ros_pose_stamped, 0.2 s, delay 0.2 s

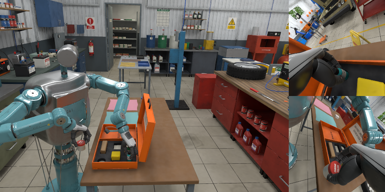R 387 -200 956, 0 0 -100, 25 97 0, 36, tips 16 20 124, 22 71 125, 4 71 125. L 605 -56 864, 0 2 -100, -97 24 1, 18, tips 15 -28 124, 21 -62 125, 4 -62 125. Base. Camera 1114 -894 1580, -42 84 -34, 89 46 3
right_pose: {position: {x: 0.3866, y: -0.1997, z: 0.9563}, orientation: {x: 0.124, y: 0.992, z: -0.001, w: 0.002}}
right_gripper: {position: 0.0363}
right_thumb: {thumb_x: 0.0163, thumb_y: 0.0198, thumb_z: 0.1244}
right_index: {index_x: 0.0217, index_y: 0.0709, index_z: 0.1254}
right_middle: {middle_x: 0.0042, middle_y: 0.0714, middle_z: 0.1248}
left_pose: {position: {x: 0.6051, y: -0.0557, z: 0.8638}, orientation: {x: -0.615, y: 0.789, z: 0.009, w: 0.007}}
left_gripper: {position: 0.0184}
left_thumb: {thumb_x: 0.0150, thumb_y: -0.0284, thumb_z: 0.1241}
left_index: {index_x: 0.0211, index_y: -0.0621, index_z: 0.1247}
left_middle: {middle_x: 0.0043, middle_y: -0.0617, middle_z: 0.1252}
base: {forward: 0.0000, left: 0.0000, turn_left: 0.000}

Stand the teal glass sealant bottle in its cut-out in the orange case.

right_pose: {position: {x: 0.3868, y: -0.1998, z: 0.9567}, orientation: {x: 0.124, y: 0.992, z: -0.001, w: 0.002}}
right_gripper: {position: 0.0214}
right_thumb: {thumb_x: 0.0184, thumb_y: 0.0439, thumb_z: 0.1184}
right_index: {index_x: 0.0208, index_y: 0.0553, index_z: 0.1211}
right_middle: {middle_x: 0.0045, middle_y: 0.0638, middle_z: 0.1227}
left_pose: {position: {x: 0.6048, y: -0.0556, z: 0.8547}, orientation: {x: -0.615, y: 0.789, z: 0.008, w: 0.006}}
left_gripper: {position: 0.0034}
left_thumb: {thumb_x: 0.0155, thumb_y: -0.0443, thumb_z: 0.1197}
left_index: {index_x: 0.0205, index_y: -0.0534, index_z: 0.1218}
left_middle: {middle_x: 0.0047, middle_y: -0.0546, middle_z: 0.1222}
base: {forward: 0.0000, left: 0.0001, turn_left: 0.000}
